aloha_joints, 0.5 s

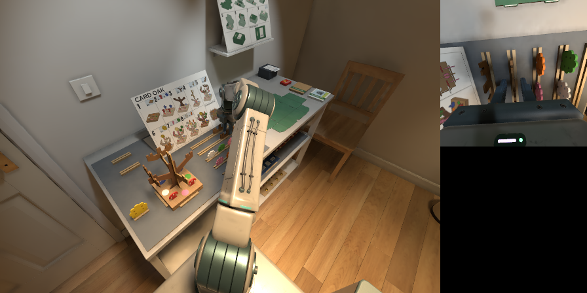R joints 61 56 27 67 -26 63 -123, 505 -473 47, -1 0 -100, -100 -1 1, 30. Torso joints 509. Base. Camera -18 92 684, 51 -50 -70, -70 -72 0
[1.059, 0.985, 0.476, 1.162, -0.451, 1.096, -2.142, 0.27, 0.509, 0.000, 0.000, 0.000]

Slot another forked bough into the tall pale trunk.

[1.059, 0.987, 0.475, 1.169, -0.453, 1.086, -2.139, 0.00, 0.509, 0.000, 0.000, 0.000]
